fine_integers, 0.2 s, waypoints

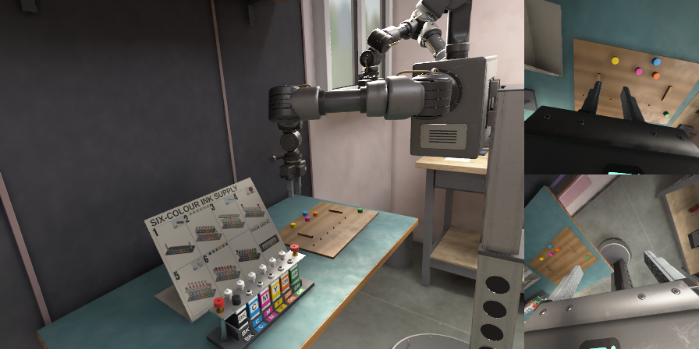R 420 -280 431, 0 -1 -100, -42 -91 1, 110. L 541 211 164, 0 0 -100, -6 -100 0, 35. Base. Camera -133 1209 606, 61 -74 -28, -78 -61 -10
42045,-27964,43061,30617,-6762,28,11000,54076,21064,16448,-31353,1017,5,3492,0,0,0

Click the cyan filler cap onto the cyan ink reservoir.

42022,-27974,43072,30628,-6766,25,11000,56294,14421,15113,-31387,1042,-37,3492,3,0,-3
